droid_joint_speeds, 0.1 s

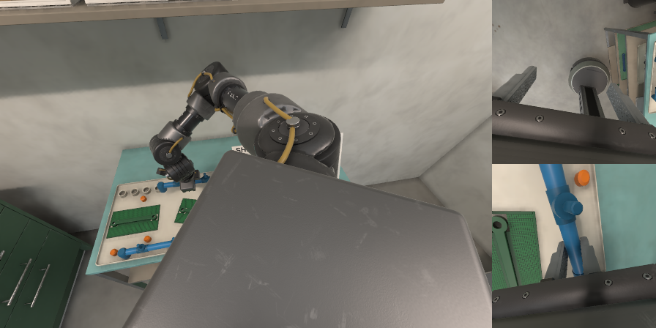R joints 74 49 -114 106 -69 -39 119, 445 -425 77, 19 -32 -93, 46 -81 37, 21. L joints 125 38 -126 101 -73 24 148, 530 332 390, 0 0 -100, 0 -100 0, 110. Torso joints 929. Base. Head -70 51. Camera 77 -71 759, 22 -59 -78, -94 -34 0

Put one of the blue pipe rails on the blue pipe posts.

[0.34, 0.56, -0.13, -0.02, 0.28, 0.22, -0.71, 1.00, 0.00, 0.00, 0.00, -0.01, 0.00, 0.01, -0.01, 0.00, -0.002, 0.000, 0.000, 0.00, 0.00, 0.00]
